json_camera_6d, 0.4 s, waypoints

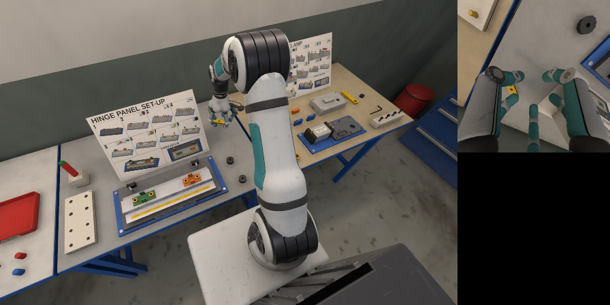R -34 -154 956, 0 58 82, -99 9 -7, 60, tips 0 -39 147, 35 -12 147, 22 30 147, -22 30 147, -35 -11 147. Base. Head -23 55. Camera 818, 0 -57 -82
{"arm": {"position": [-0.034, -0.154, 0.956], "rotation": [0.113, 0.813, -0.572, -0.994, 0.091, -0.067], "gripper": 0.060, "thumb": [0.000, -0.039, 0.147], "index": [0.035, -0.012, 0.147], "middle": [0.022, 0.030, 0.147], "ring": [-0.022, 0.030, 0.147], "little": [-0.035, -0.011, 0.147]}, "base": [0.000, 0.000, 0.000], "head": [-0.409, 0.968]}

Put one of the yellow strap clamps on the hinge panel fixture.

{"arm": {"position": [-0.059, -0.198, 1.059], "rotation": [0.337, 0.773, -0.537, -0.941, 0.278, -0.192], "gripper": 0.061, "thumb": [0.000, -0.039, 0.147], "index": [0.036, -0.012, 0.147], "middle": [0.023, 0.031, 0.147], "ring": [-0.023, 0.031, 0.147], "little": [-0.036, -0.011, 0.147]}, "base": [0.000, 0.000, 0.000], "head": [-0.409, 0.967]}
